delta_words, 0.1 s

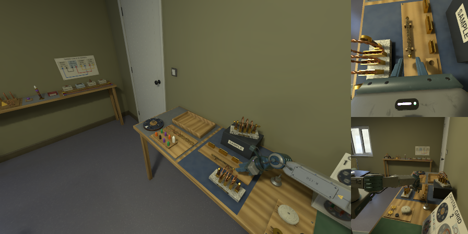R 374 662 504, -42 79 44, 73 1 68, 33. Base. Camera 728, 0 53 85, 100 0 0

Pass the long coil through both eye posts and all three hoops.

R left 7 down 15 away 7 close 3 B500500500
